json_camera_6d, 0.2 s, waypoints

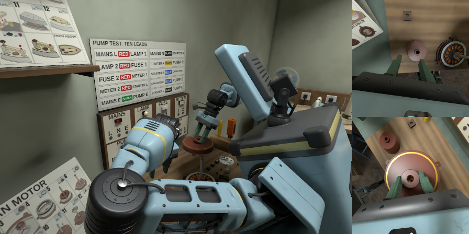R 107 102 914, -40 91 12, -45 -31 84, 44. L -63 204 719, -15 84 52, 84 -17 51, 45. Base. Camera 651, 1 -94 -33
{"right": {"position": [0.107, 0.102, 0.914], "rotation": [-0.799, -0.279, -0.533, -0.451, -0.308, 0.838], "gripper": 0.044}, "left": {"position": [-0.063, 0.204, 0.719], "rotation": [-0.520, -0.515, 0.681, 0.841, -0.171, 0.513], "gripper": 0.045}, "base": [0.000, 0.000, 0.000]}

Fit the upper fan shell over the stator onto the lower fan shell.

{"right": {"position": [0.120, 0.117, 0.878], "rotation": [-0.758, -0.259, -0.598, -0.532, -0.286, 0.797], "gripper": 0.034}, "left": {"position": [-0.063, 0.204, 0.719], "rotation": [-0.520, -0.515, 0.682, 0.841, -0.171, 0.513], "gripper": 0.045}, "base": [0.000, 0.000, 0.000]}
